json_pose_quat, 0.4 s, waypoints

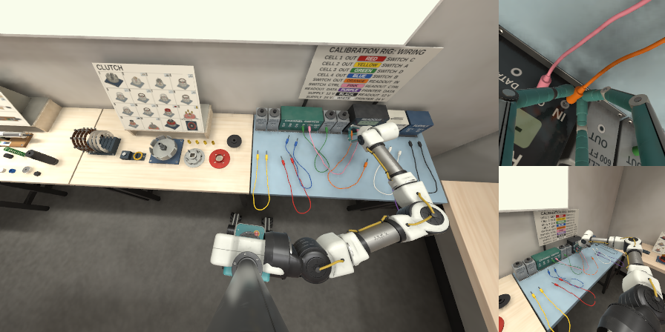R 732 -534 48, 52 -1 -86, -14 98 -10, 6, tips 0 -18 198, 3 4 198, -5 3 198. Base. Camera 110 -3 925, 36 5 -93, 13 -99 -1
{"arm": {"position": [0.732, -0.534, 0.048], "rotation": [0.266, -0.083, 0.960, -0.028], "gripper": 0.006, "thumb": [0.000, -0.018, 0.198], "index": [0.003, 0.004, 0.198], "middle": [-0.005, 0.003, 0.198]}, "base": [0.000, 0.000, 0.000]}

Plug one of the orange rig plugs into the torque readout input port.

{"arm": {"position": [0.746, -0.534, 0.048], "rotation": [0.271, -0.081, 0.959, -0.029], "gripper": 0.049, "thumb": [0.000, 0.014, 0.184], "index": [-0.035, -0.020, 0.172], "middle": [0.036, -0.020, 0.172]}}
